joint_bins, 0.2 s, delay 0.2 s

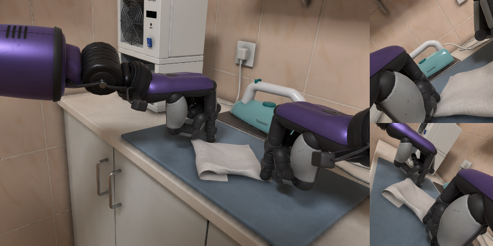R joints -35 112 21 125 7 -23 102, 758 -413 874, 36 21 -91, 88 25 41, 0, tips 37 77 141, 30 84 218, 11 76 130, -17 70 116, -39 68 105. L joints 90 5 -92 69 -122 21 -147, 925 -282 875, 25 -41 -88, -55 68 -48, 0, tips 36 -77 140, 30 -82 217, 11 -76 130, -18 -70 116, -39 -68 105. Torso joints 342. Camera 169 -256 1204, 93 5 -37, 8 -99 7

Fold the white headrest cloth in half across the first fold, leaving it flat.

127 128 129 128 127 127 128 0 128 128 128 128 128 128 128 128 128 128 128 128 128 128 128 128 128 128 128 129 128 127 0 128 128 128 128 128 128 128 128 128 128 128 128 128 128 128 128
